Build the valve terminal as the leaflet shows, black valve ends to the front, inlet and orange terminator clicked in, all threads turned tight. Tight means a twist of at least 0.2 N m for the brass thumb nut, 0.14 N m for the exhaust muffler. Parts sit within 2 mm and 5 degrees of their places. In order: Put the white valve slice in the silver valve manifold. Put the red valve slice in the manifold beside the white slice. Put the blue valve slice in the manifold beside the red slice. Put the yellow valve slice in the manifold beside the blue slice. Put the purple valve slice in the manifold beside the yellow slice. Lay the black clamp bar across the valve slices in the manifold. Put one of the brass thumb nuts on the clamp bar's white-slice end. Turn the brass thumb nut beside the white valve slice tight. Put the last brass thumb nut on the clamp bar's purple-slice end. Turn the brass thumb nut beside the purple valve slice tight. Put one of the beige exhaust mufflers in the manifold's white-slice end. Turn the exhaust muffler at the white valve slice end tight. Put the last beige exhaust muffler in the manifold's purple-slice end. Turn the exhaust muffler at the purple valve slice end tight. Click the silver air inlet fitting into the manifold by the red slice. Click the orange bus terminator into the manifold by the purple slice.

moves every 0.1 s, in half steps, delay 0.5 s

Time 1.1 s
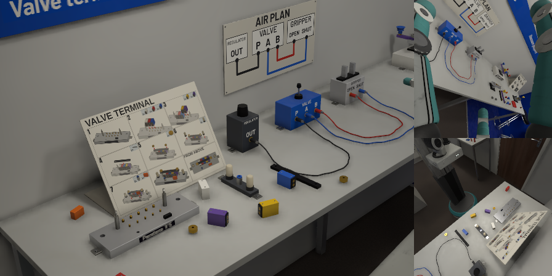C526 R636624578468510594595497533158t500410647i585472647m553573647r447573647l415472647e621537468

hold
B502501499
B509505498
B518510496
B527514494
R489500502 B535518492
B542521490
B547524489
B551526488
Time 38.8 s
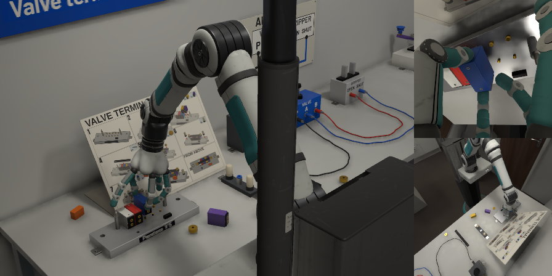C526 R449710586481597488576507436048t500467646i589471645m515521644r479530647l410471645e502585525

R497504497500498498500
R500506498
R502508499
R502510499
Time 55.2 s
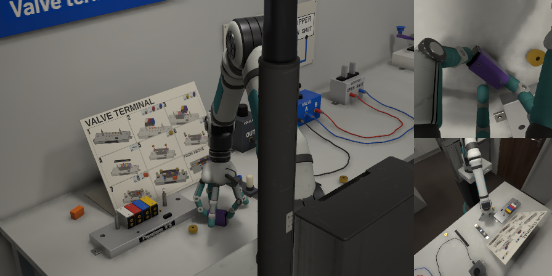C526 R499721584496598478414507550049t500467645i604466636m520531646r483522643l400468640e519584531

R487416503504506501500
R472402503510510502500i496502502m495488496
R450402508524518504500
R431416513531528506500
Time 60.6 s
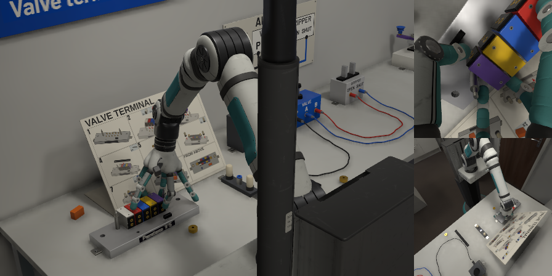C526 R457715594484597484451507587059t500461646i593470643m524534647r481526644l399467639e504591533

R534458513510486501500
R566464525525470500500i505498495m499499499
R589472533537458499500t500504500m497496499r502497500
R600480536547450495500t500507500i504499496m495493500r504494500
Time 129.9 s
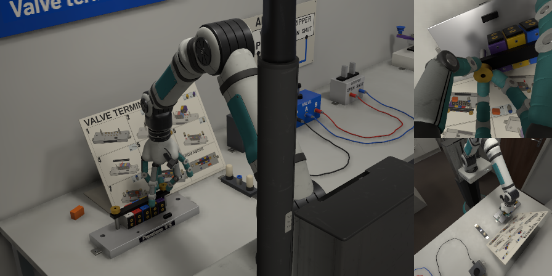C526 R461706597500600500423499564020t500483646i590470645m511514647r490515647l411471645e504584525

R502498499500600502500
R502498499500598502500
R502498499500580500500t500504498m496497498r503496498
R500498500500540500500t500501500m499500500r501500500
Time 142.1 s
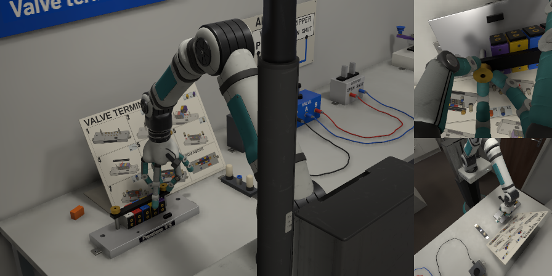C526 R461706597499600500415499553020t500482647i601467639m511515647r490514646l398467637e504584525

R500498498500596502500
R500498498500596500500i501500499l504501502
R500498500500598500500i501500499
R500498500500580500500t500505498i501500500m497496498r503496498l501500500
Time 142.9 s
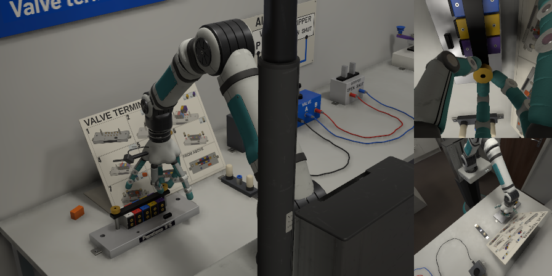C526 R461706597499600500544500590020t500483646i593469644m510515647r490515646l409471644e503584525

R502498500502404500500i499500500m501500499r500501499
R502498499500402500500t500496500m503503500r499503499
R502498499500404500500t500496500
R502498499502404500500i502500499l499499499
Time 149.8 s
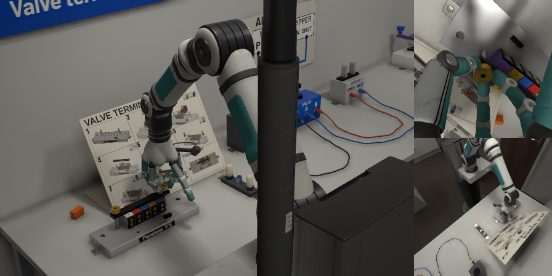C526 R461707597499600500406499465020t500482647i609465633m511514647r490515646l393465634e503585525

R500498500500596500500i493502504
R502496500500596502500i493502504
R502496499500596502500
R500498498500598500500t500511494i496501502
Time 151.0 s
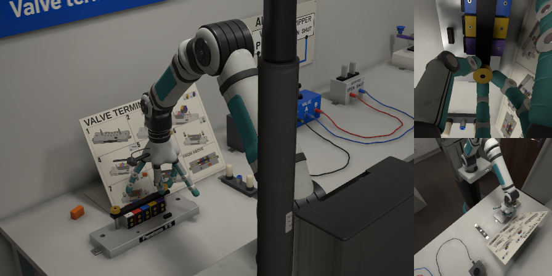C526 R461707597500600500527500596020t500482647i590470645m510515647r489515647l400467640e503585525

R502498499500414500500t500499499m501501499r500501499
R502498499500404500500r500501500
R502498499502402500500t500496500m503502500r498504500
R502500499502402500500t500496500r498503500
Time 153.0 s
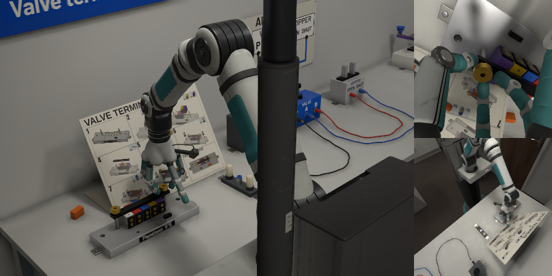C526 R460707597499600500407499462031t500476647i611464631m514519647r486519647l388464630e503584525

Rt500505498i499500501m498497498r502497498
R502500499500518500500t500510496i495502505m496495496r504495496l503501502
R502498499500556500500t500511495i494502505m495494495r504495495l506502506
R502498499500586500500i494502505m495494496r504494496l508503507
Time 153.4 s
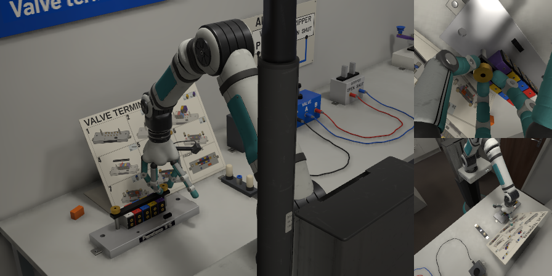C526 R460707597499600500416499446022t500481647i612464629m511516647r489515647l388463630e504584525

R502498499498596500500t500510495i494502505m494493495r505493495l507502505
R500498498498598500500i494502505l505502504
R500498498500598500500i494502505l505502504
R500496498500596502500i494502504l506502504
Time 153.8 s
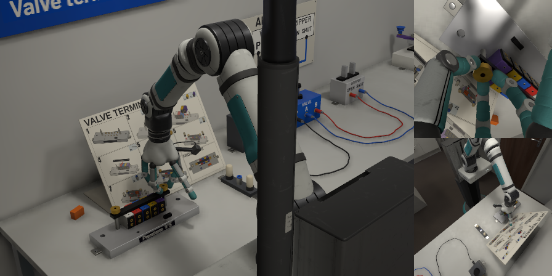C526 R460707597499600500410499457020t500481647i611464631m511514647r490514647l390464632e503584525

R500496498500596502500i497501502l503501502
R500498498500598500500
R500496498500598500500i497501501m495493496l502500501
R500496498500596502500
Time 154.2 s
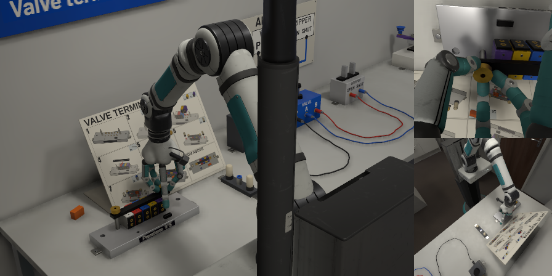C526 R461707597500600500404500527019t500482646i603467637m511514646r490514646l398467638e503585525

R500498498500596502500i497501502l502501501
R500496498500598500500i495502503l502501501
R500496498498598500500
R500496500500596502500i497501501r506492495l503501501
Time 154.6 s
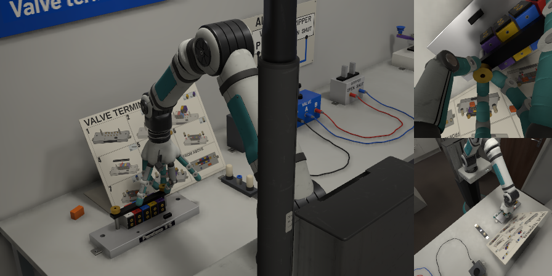C526 R461707597500600500455500590020t500482646i598468641m510514646r490514646l402468641e503585525

R500496500500596502500i498500501l503501501
R500496498500578500500t500505498i500499500m497496498r503495498l501500500
R500498500500540500500t500501500i501500500m500499500r500499500l498499499
R500498500500492500500t500499500m500501500r500501500
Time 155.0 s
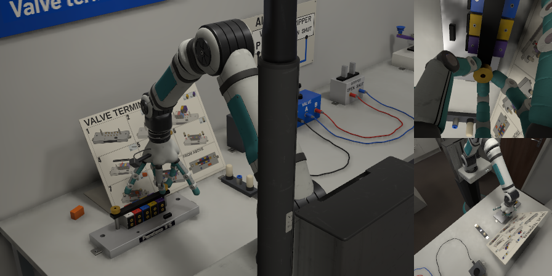C526 R461707597500600500518500598020t500482646i594470643m511515647r490515646l405469642e503584525

R500498498500444500500r500501500
R500498498502412500500t500499499m501501499r500501499
R502498500501404502500r500501499
R502498499500404500500t500496500m503503500r499503499
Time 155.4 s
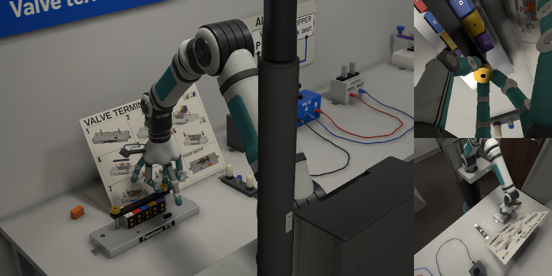C526 R461707597500600500572500569020t500482646i592470644m511515647r490515647l407470643e503585525

R502498499500402500500t500496500
R502498499500402500500t500497500i505498497l496499498
R504498501502404500500i511496493m501501500r499501500l489497493
R502498500502404500500i511496492l487496491
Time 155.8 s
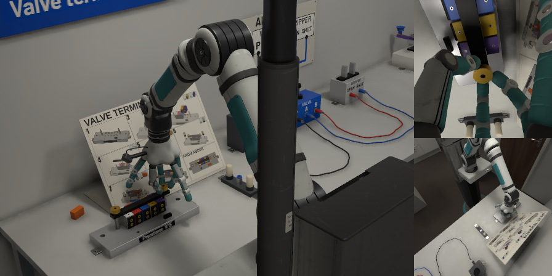C526 R460707597499600500534500594024t500480646i593470644m511517647r488517647l405469642e503584525

R502498499500404500500i510497493l490497492
R502500499500402500500i509497493l493498494
R502500499502402500500i509497493l495498495
R502498499502404500500
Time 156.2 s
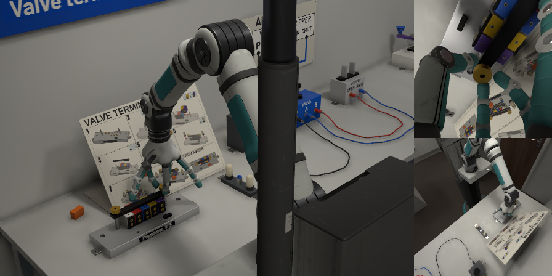C526 R461707597499600500462500592031t500477646i595470643m514519647r487519646l403468641e503585525

R502496499502404499500
R502498500500404498500i503499497l498500499
R500498498500404500500l499500499
R500498498500422500500t500502500m498497500r501498500
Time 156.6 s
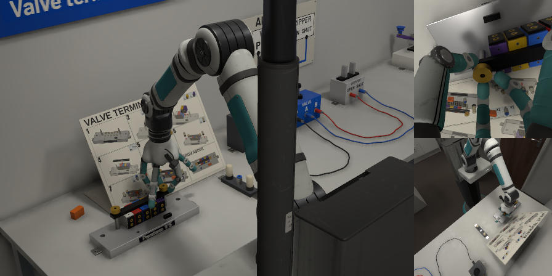C526 R461707597499600500409499542031t500477646i608465634m514519647r486519646l391465632e504585525

R502498499502460500500t500504500i502499498m497496500r502496500
Rm497496500
Rt500504500m497495500r503496500
Rt500499500m497495500r503496500
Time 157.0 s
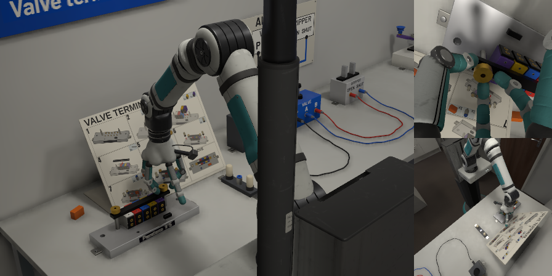C526 R461707597500600500404500471031t500477646i611464631m514519647r486519646l387463629e503585525

Rt500499500m500499499r503496500
Rt500502499m498497498r501499499
R502500500500518500500t500507498i499500500m496495497r502498498l502500502
R504500501498558500500t500510496i496501503m494492496r504495496l504501504
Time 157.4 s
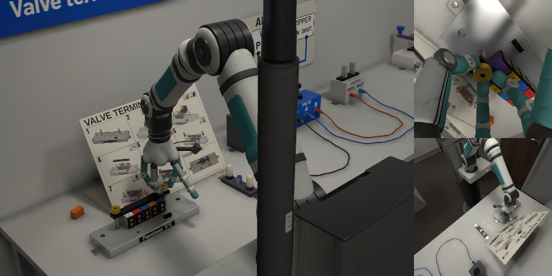C526 R461707597499600501416500446024t500480646i612464630m512516647r488516647l387464629e504584525

R502498499498586500500t500507497i493502506m495493496r503495497l506502505
R502498499500596500500t500507496i494502505m494492495r503494496l506502505
R502498499500596502500t500508496i496502503m494492495r504493496l506502505
R502498499500596502500t500509495i497501502m493491495l506502505
R502498499500598500500l506502504
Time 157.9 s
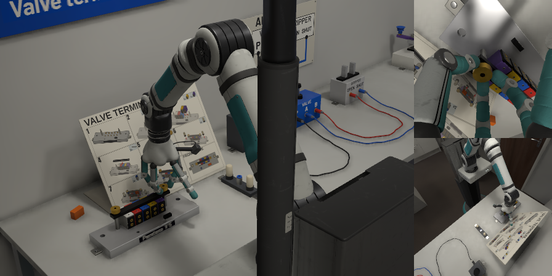C526 R460707597499600501413500451022t500480647i612464630m511515647r490515647l388464629e503584525

R502498499500598500500l506502504
R502498499498596500500i502500499l506502504
R502498499498596501500r505494496l507502504
R502498499500598502500
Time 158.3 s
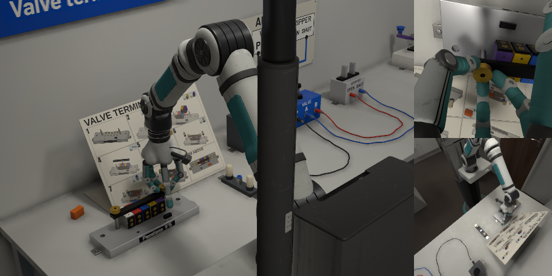C526 R460707597499600500402499518020t500481646i602467639m510515647r490514646l394465635e503585525

R502498499500598500500l506502503
R500498498498596500500m494491494l505502503
R500498498500596500500
R500498498500596500500
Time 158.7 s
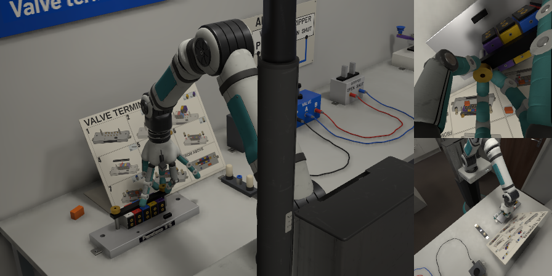C526 R461707597499600500439500580020t500481646i597468642m510515647r490514646l401468640e503585525

R500496498500596500500
R500496498500578502500t500505498m497495497r503496498
R500498498500540502500t500501500m500499500r500499500l499500500
R500498498500492500500t500499500m500500499r499500500
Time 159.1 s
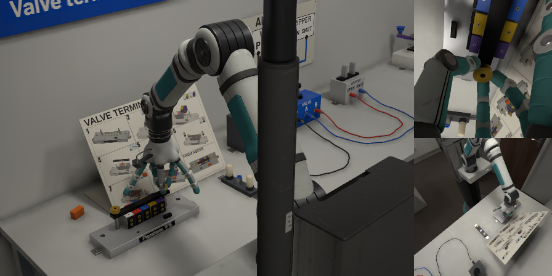C526 R461707597499600500518500598020t500481646i599468640m510515647r490514646l409470644e503585525

R500498500500444500500m500501500r499500500
R500498500500414500500t500499499r500501499
R502498499502404500500t500498500m501500500r500501499
R502498499502402500500t500496500m502502500r500503499
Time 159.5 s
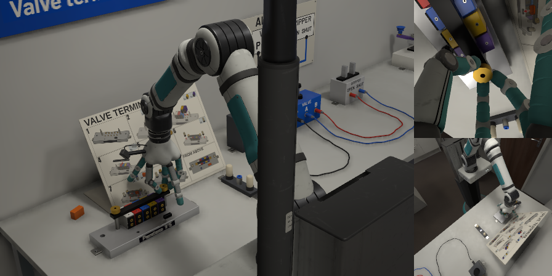C526 R461707597499600500569500572020t500481646i600468640m510515647r490515646l410471645e504584525

R502498499500402500500t500497500
R502498500500404500500t500499500
R502498500500404500500i506498495m502502499r499501500l491497494
R502498499502404500500i505498496m502501500r499501501l489496493
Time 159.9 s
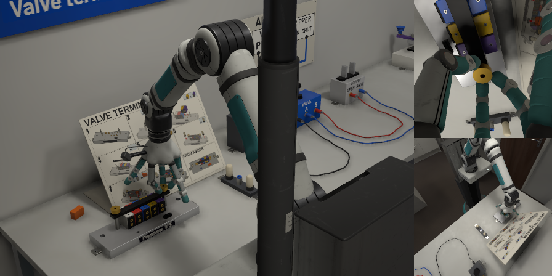C526 R461707597499600500543500590024t500480646i600468640m511517647r487515647l409471645e503585525

R502500499502404500500t500500501i510496492l483494488
R502498499500402500500i510496492
R502498499500402498500t500499500i507498494l490497491
R502498499502404500500i504499496l494498495
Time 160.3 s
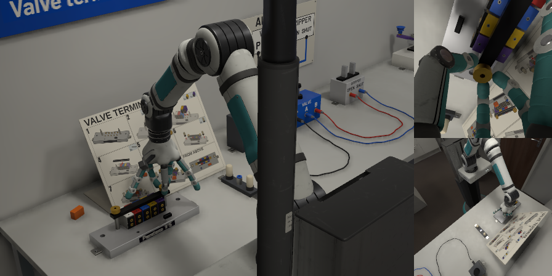C526 R461707597499600500471500596029t500477646i600468640m512518647r488518646l409471645e503585525

R500498498502404500500i504499496l496499496
R502498500502404500500
R502498500500404500500
R502498499500422500500t500503501m498497500r502497500
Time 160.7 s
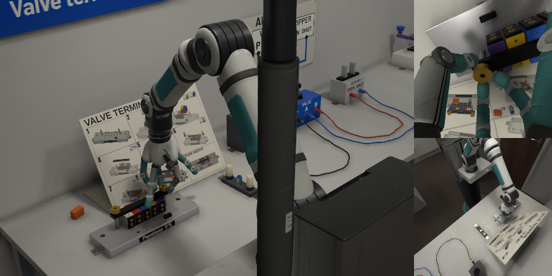C526 R461707597499600500414499551031t500477647i606465635m514519647r487519647l394465635e504585525

R502498499500460500500t500504501m496495500r503495500
Rt500505500
Rt500506499m496495499r503495499
Rt500502499m496495499r500499499
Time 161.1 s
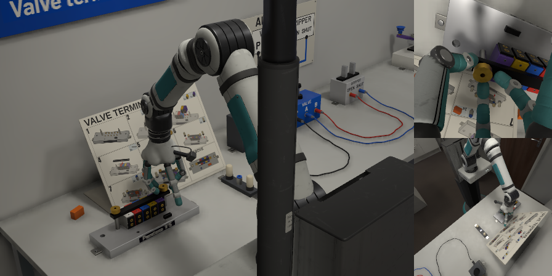C526 R461707597499600500402499480031t500476646i611464630m514519647r487519647l389464631e504584525

Rt500504498m498496498r502497498
Rt500508496i496501503m496494496r504494496l498499498
R502500500500518500500i494502505l502500502
R502498500500556500500i494502505l505501504
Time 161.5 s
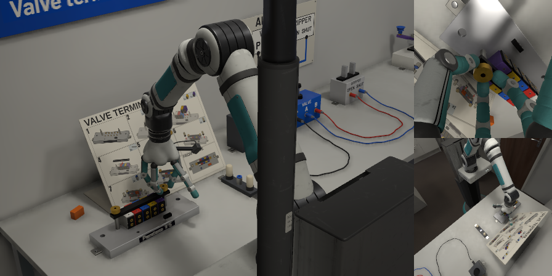C526 R461707597499600500416499446024t500480647i612464629m512516647r489516647l392465633e504585525

R502498499500586500500i494502505l505502504
R502498499500596500500t500508496i494502505m494495496r503493497l505502504
R502498499500598500500t500509495i494502504m494494495r504492496l504502503
R502498499500598500500t500510495i494502504m493493495l504501503
R502498499500596500500i494502504l502500501
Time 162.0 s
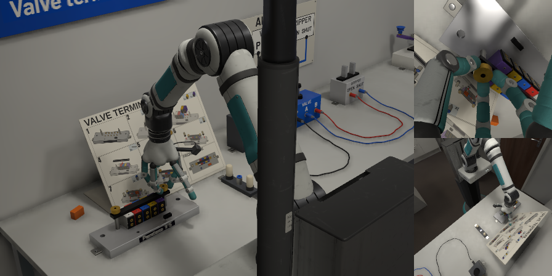C526 R461707597499600500407499464021t500481647i608465633m511514647r490516646l394465635e503585525

R502498499500596502500i493502504r504491496l502500501
R502498499500598502500i493502504l501500500
R502498500498598501500i493502504
R500498500498596500500
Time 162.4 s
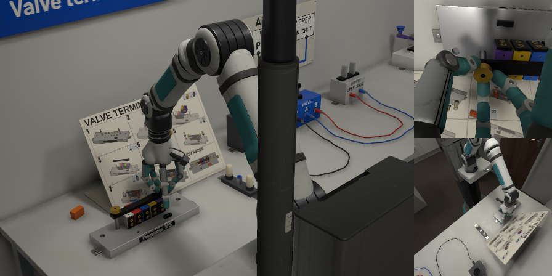C526 R461707597499600500404499527020t500482646i602467638m511514646r490515646l399467639e503585525

R502498499500596500500i496501502m494494496
R502498499500596500500
R502498499500598502500
R500498498500598502500
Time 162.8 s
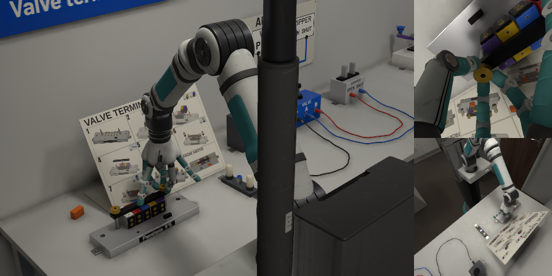C526 R461707597499600500447499585020t500482646i594469642m511514646r490515647l404469643e504584525

R500496498500596500500
R500498498500578500500t500505498m496497498r502495498l497499498
R500498498500540502500t500501500m499500500r500499500l499500500
R502498499500492502500t500499500m499501500r499499500
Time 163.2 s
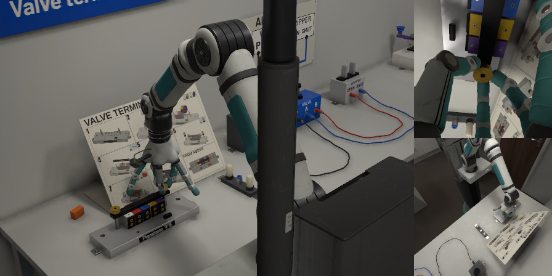C526 R461707597500600500518500598020t500482647i590471645m511514646r490515647l405469643e503585525

R502498499500442500500t500498500m499501500r499499500
R502498499500410500500m500502499r499500499
R502500499500400500500t500498499r499501499l501500500
R502500499502400500500t500496499i504499498m503503499r498503499l497499498
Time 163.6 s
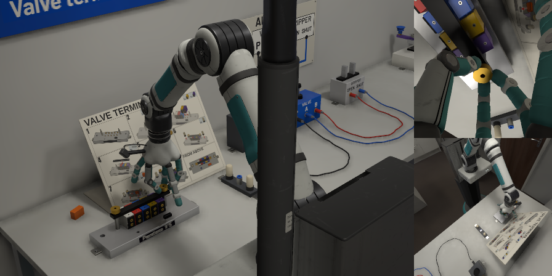C526 R461707597499600500573500569021t500482647i589471645m512514647r490517647l405469643e504584525

R500498498502400500500t500497500m503503500l498499499
R500496500502400500500i507498496l496499498
R502498500500402500500i513496492m501501500l490497493
R502498499500420498500t500503500i520494486m498498500r502497500l485495488
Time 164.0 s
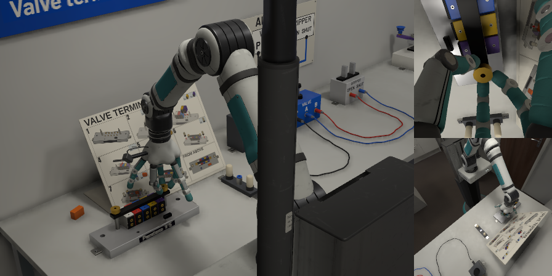C526 R461707597499600500533501595024t500480647i589471645m511516647r489516647l405469643e504585525

R502498499500460500500t500505500m497496500r502496500l487496489
R502498499500490500500t500505500r502496500
Rt500505500m497496500r503496500
Rt500505500m497496500r503496500
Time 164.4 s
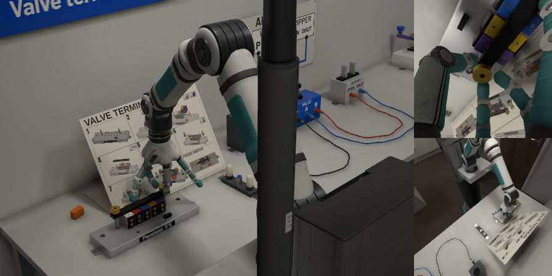C526 R460707597499600500458499591031t500476647i594469642m514519646r487519646l401468641e504584525

Rt500501500m499500500r500499500
Rt500504497i499500501m498497498r502497498
R502500500500508500500t500511493i496501504m494492494r506492494l500500499
R502500500500524500500t500519488i494502505m490486490r510486490l502501502
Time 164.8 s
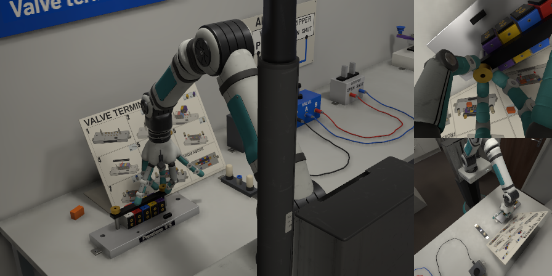C526 R461707597499600500435500576023t500481647i612464630m512516647r488516647l390464632e503585525

R502498499500540500500t500524483i494502506m486483486r513482486l504501504
R502498499500550500500t500524484i494502505r512482487l505501504
R500496500500554502500i494502505l505502504
R500496500500554502500t500523485i494502505r510482487l505502504
R500496500500554500500i494502504m484485487
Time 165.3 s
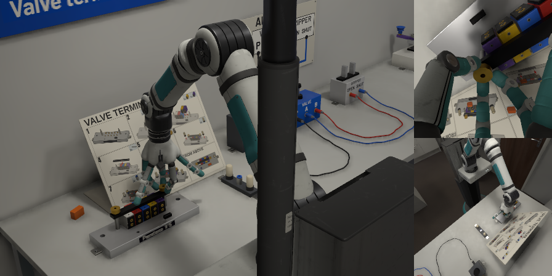C526 R461707597500600500437500578020t500482647i612464630m511515647r489515647l391465633e503585525

R500496500500556500500i497501502
R500496500500556500500
R500496500500556500500i497501502r509481488
R500496500502544500500
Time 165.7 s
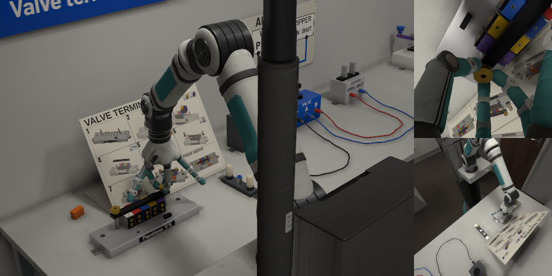C526 R461707597499600500473500596018t500483646i604466637m512513646r491515646l397467638e503585525

R500496500502524500500m480487487r507480488
hold
hold
R502498499500500500500t501523485m478487486r505479488
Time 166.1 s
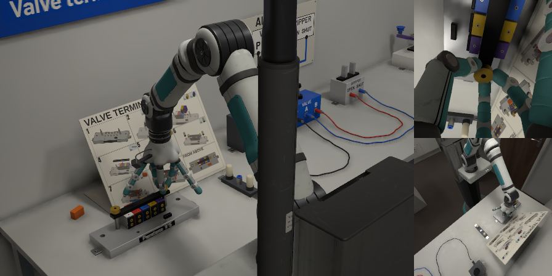C526 R461707597499600500509500600019t500483646i599468640m513512646r492515645l400468640e503585525

hold
hold
Rt501523485m477488486
Rt501521487m481486487r508482489
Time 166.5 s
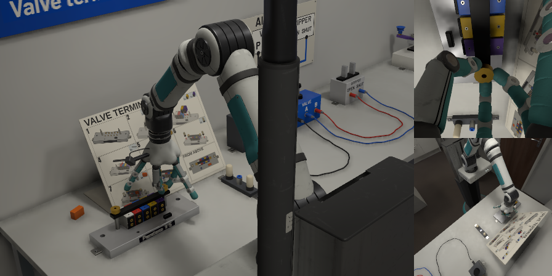C526 R461707596500600500529500596019t500484646i597469642m515512646r493516645l400468640e503585525

R500498500t501510495m491494495r502491496
R500496502t500499500m500499500r499500500
Rm500501500
Rm500501500r499501500
Rt500501499
Rt500500499m501502500r499501500
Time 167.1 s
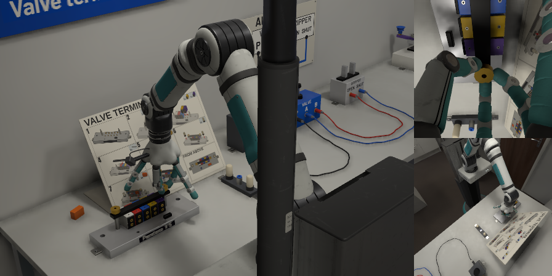C526 R461707596500600500528500596019t500483646i597469642m515512646r493516645l400468640e503585525

Rt500498499m502503500r498502499
Rm501502500
Rt500499499r499501500
hold
Rt500499501i507498495m499502500r498500501l494498496
